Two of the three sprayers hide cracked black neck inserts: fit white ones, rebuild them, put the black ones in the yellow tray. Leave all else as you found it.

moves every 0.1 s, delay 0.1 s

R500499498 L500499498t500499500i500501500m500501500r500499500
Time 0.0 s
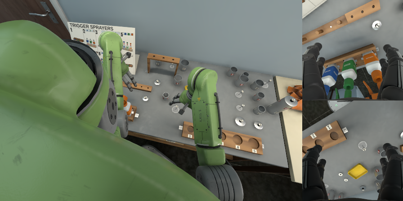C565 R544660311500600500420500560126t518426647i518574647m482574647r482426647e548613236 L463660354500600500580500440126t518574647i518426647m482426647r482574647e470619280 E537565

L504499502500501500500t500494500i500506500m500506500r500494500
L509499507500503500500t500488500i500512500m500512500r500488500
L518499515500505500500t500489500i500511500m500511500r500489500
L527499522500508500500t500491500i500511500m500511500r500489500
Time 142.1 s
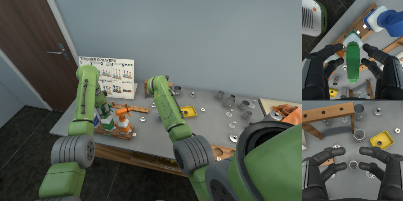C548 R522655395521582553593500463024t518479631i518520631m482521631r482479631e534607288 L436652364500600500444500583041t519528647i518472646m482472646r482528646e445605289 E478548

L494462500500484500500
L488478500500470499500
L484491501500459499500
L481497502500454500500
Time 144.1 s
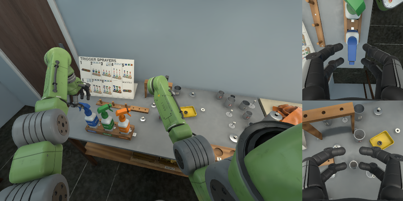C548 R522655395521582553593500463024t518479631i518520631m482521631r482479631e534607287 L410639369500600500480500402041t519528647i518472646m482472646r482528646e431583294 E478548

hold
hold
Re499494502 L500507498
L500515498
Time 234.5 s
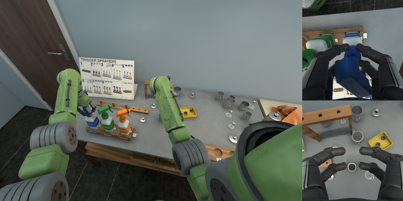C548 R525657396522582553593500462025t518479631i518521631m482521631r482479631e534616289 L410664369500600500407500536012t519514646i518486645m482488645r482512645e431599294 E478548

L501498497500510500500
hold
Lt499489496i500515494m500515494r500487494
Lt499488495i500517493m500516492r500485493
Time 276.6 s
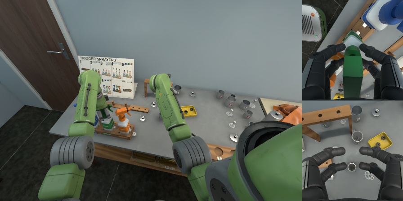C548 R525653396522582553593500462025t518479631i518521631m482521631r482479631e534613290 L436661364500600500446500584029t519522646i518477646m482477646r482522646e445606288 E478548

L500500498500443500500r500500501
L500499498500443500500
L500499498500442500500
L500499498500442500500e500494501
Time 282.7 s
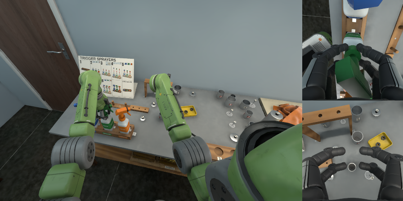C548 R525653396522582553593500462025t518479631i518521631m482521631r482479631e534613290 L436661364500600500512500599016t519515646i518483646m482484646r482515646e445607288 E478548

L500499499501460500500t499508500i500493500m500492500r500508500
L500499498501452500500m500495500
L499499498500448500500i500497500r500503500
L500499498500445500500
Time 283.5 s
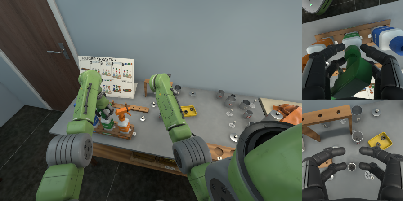C548 R525653396522582553593500462025t518479631i518521631m482521631r482479631e534613290 L436661364500600500409500541031t518523647i518477646m482477647r482523646e445602287 E478548

L500498499501445500500
L500500498500445500500
L500499498500445500500
L500499498500445500500
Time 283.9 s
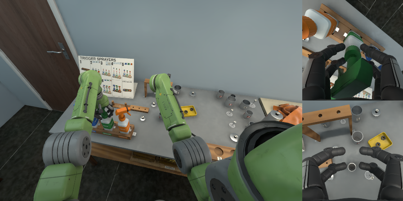C548 R525653396522582553593500462025t518479631i518521631m482521631r482479631e534613290 L436661364500600500411500455031t518523647i518477646m482477647r482523646e445598287 E478548

L500499498500445500500
L499499499501445500500
L500499499501445500500
L500499498500445500500
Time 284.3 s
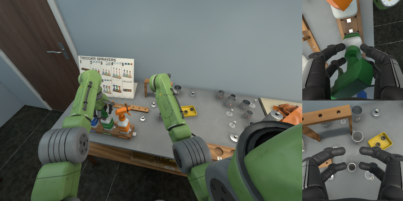C548 R525653396522582553593500462025t518479631i518521631m482521631r482479631e534613290 L436661364500600500468500405031t518523647i518477646m482477647r482523646e445593287 E478548

L500498498500445500500
L500499498500445500500
L500500498501445500500
L500499499501445500500
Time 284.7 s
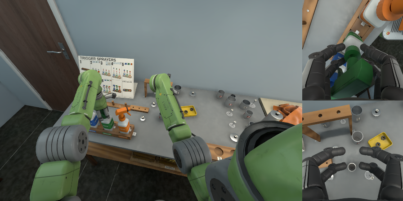C548 R525653396522582553593500462025t518479631i518521631m482521631r482479631e534613290 L436661364500600499545500411031t518523647i518477646m482477647r482523646e445591288 E478548

L500500498500445500500
L500499499500445500500
L500499498500446500500
L500499498501451500500
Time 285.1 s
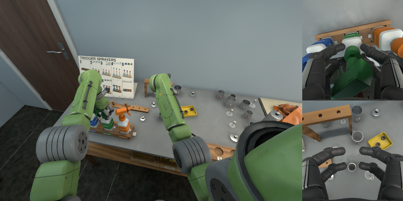C548 R525653396522582553593500462025t518479631i518521631m482521631r482479631e534613290 L436661364500600500595500468031t518523647i518477646m482477647r482523646e445591288 E478548

L500499498501459500500
L500499498500471500500
L500499499500482500500
L500499499500491500500
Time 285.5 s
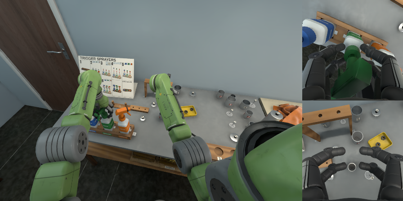C548 R525653396522582553593500462025t518479631i518521631m482521631r482479631e534613290 L436661364500600500598500520031t518523647i518477646m482477647r482523646e445591287 E478548

hold
hold
hold
L499500498500502500500t500494500i500505500m500505500r500496500
L499500498500503500500
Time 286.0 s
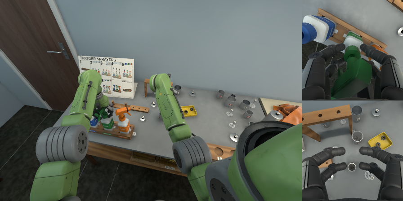C548 R525653396522582553593500462025t518479631i518521631m482521631r482479631e534613290 L436661364500600500597500524030t518523647i518477646m482478647r482523646e445591288 E478548

L500499498500503500500t500494500m500506500r500496500
Lt500495500i500505500m500505500r500496500
Li500505500r500496500
L500499498500502500500t500499499m500501499r500496500
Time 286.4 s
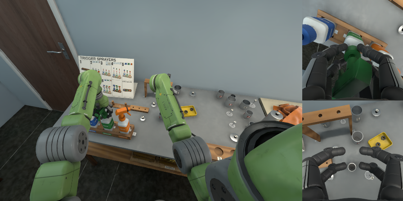C548 R525653396522582553593500462025t518479631i518521631m482521631r482479631e534613290 L436661364500600500598500521018t518516647i518483647m482483647r482518646e445591288 E478548

L500500498500507500500t500495498i500504499m500507498r500496499
L500500499500515500500t500490496i500511495m500514494r500490496
L500499499500528500500t500486494i500517492m500521491r500484493
L500499498501539500500t500487494i500517492m500520491r500483493
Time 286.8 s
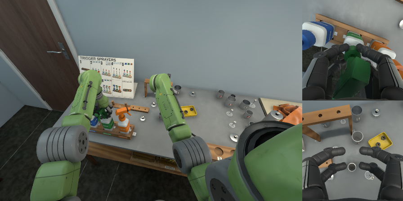C548 R525653396522582553593500462025t518479631i518521631m482521631r482479631e534613290 L436661364500600499600500506012t519513646i518485646m482485646r482515646e445591288 E478548

L500499498501546500500r500484493
L500498499500549500500
L500498499500551500500t499488495
L500498499500551500500
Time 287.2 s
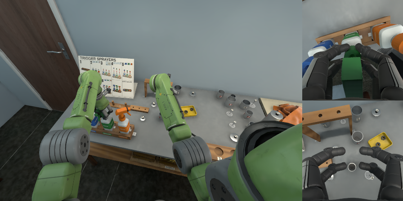C548 R525653396522582553593500462025t518479631i518521631m482521631r482479631e534613290 L436662364500600500583500444010t520512645i518486645m482486646r482514645e445595287 E478548

L500498498500551500500
L500498499500551500500
L500498499500551499500
L500498499500550499500
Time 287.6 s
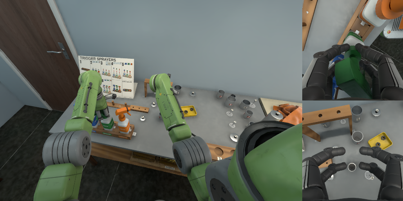C548 R525653396522582553593500462025t518479631i518521631m482521631r482479631e534613290 L436662364500600500524500403010t520512646i518487645m482486646r482514645e445598287 E478548

L500498498500547500500
L500498498501543500500
L500498499500539500500
L500498499500536500500
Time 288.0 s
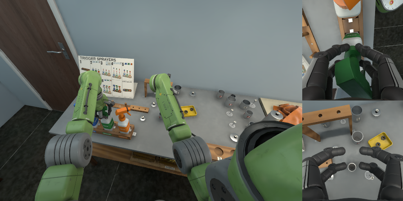C548 R525653396522582553593500462025t518479631i518521631m482521631r482479631e534613290 L436662364500600500461500408010t520512646i518486645m482486646r482514645e445601287 E478548

L500498499500532500500
L500498498500529500500
L500499498500527500500t498489495m500516493r500485493
L500499498499526500500t498491496i500516493m500514494r500486494
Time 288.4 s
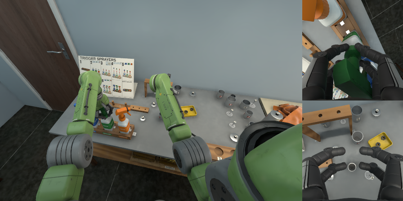C548 R525653396522582553593500462025t518479631i518521631m482521631r482479631e534613290 L436662364500600501425500434010t521511645i518485645m482489645r482513645e445602287 E478548

L500499498500497500500t497492496i500515494m500511495r500488495
Lt497493497r500489496
hold
Lt497491496m500510495r500491496
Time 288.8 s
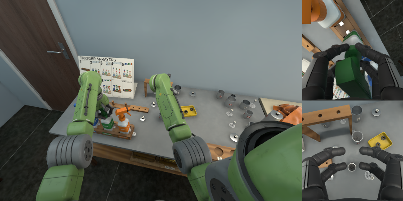C548 R525653396522582553593500462025t518479631i518521631m482521631r482479631e534613289 L436662364500600501424500435010t521512645i518486645m482490645r482512644e445603287 E478548

hold
Lt498492497i500511496m500508496r500492497
Lt499497499i500504499m500503499r500497499
Lt500501500i500499500m500499500r500501500
L500499498500499500500r500501500
L500499498500497500500t500502500i500499500m500499500r500502500
L500499497500485500500t499503500i500498500m500498500r500503500
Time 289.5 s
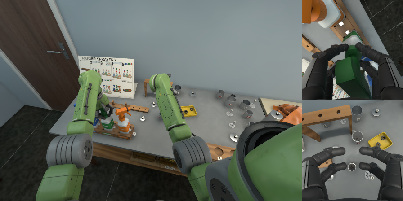C548 R525653396522582553593500462025t518479631i518521631m482521631r482479631e534613289 L436662365500600500424500435013t522513646i518484646m482488646r482513645e445602287 E478548

L500499497501472500500t499507500i500495500m500493500r500507500
L501499497500463500500t498514500i500487500m500485500r500516501
L501498498500461500500t497515500i500486500m500484500r500518501
L500492499500473500500t498508501i500492501m500490501r500509502
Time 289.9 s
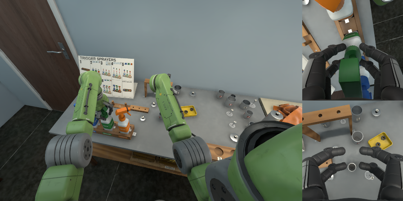C548 R525653396522582553593500462025t518479631i518521631m482521631r482479631e534613290 L436662364500600500456500410033t520524646i518476646m482478646r482523645e445601287 E478548

L499485499t499501501i500499501m500497501r500502501
L499473499
L500463498500500500500e500485502
L500453498500499500500e500483504
